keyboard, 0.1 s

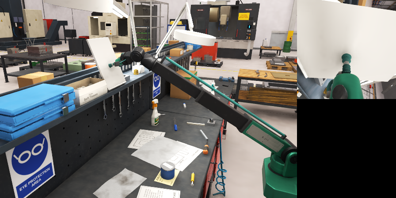R -221 248 1318, -85 39 37, -47 -87 -17, 0. Camera 837, 0 32 95, 100 -1 0

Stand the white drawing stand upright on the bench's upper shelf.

> f2
